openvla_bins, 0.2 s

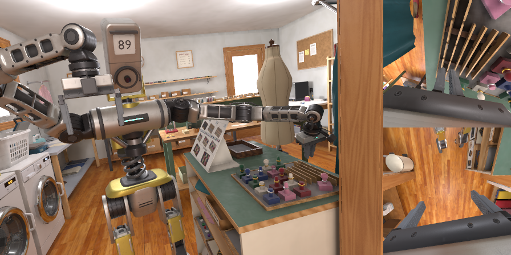R -241 -6 567, 12 98 17, 90 -18 41, 110. L 518 121 987, 18 84 51, -95 29 -15, 11. Base. Camera 447, -12 -98 -17

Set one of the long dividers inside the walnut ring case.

128 128 128 128 128 128 255 130 144 130 128 128 128 25 128 128 128
